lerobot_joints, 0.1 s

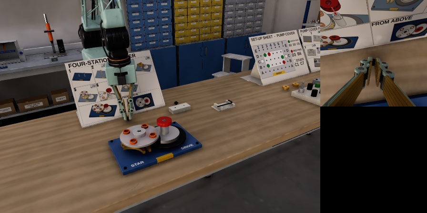R joints -1 36 131 5 16 12, 573 16 38, -6 2 -100, 27 96 0, 8. Torso joints 100. Camera 1469 -189 494, -84 34 -43, 41 91 -6
{"j1.pos": -0.9, "j2.pos": 36.3, "j3.pos": 131.5, "j4.pos": 4.8, "j5.pos": 16.0, "j6.pos": 11.6, "grip.pos": 5, "t1.pos": 100.2}

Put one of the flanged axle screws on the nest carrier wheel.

{"j1.pos": -0.8, "j2.pos": 35.2, "j3.pos": 130.3, "j4.pos": 4.2, "j5.pos": 18.3, "j6.pos": 12.1, "grip.pos": 0, "t1.pos": 100.2}
